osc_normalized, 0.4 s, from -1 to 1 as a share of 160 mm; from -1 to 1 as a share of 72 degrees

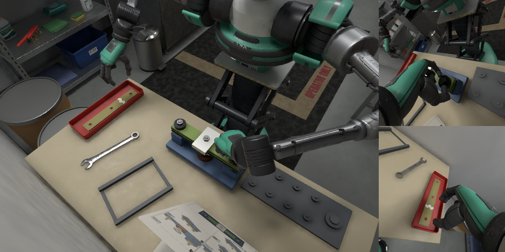R 402 -338 953, -1 1 -100, 98 -20 -1, 54, tips 15 12 125, 24 81 125, 7 81 125, -10 40 66, -22 39 60. L 448 173 954, 1 1 -100, 63 78 1, 14, tips 20 -26 106, 20 -66 108, 7 -45 65, -10 -41 57, -22 -41 52. Base. Camera 772 282 1542, -46 -38 -80, -60 80 -3

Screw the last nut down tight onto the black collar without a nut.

[0.000, 0.000, 0.000, 0.000, 0.000, 0.000, -0.12, 0.000, 0.000, 0.000, 0.000, 0.000, 0.000, 0.000, 0.000, 0.000, 0.000, 0.000, 0.000, 0.000, 0.000, 0.000, 0.005, 0.015, -0.001, 0.001, 0.001, 0.665, 0.65, -0.009, -0.007, 0.000, -0.010, 0.009, 0.001, 0.000, 0.003, 0.030, 0.001, -0.003, 0.018, 0.005, 0.005, 0.026, 0.000, 0.000, 0.000]
